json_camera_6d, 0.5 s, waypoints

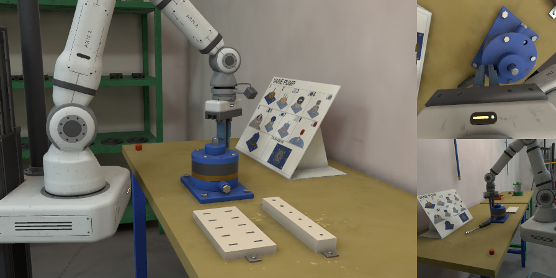R 41 13 1190, 0 98 20, -59 16 -79, 9. Base. Camera 368, 0 -98 -20
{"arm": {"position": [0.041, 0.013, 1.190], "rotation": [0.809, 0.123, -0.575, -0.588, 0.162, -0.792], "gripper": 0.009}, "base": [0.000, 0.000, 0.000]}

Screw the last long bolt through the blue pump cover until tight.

{"arm": {"position": [0.042, 0.013, 1.190], "rotation": [-0.046, 0.203, -0.978, -0.999, -0.013, 0.045], "gripper": 0.000}, "base": [0.000, 0.000, 0.000]}
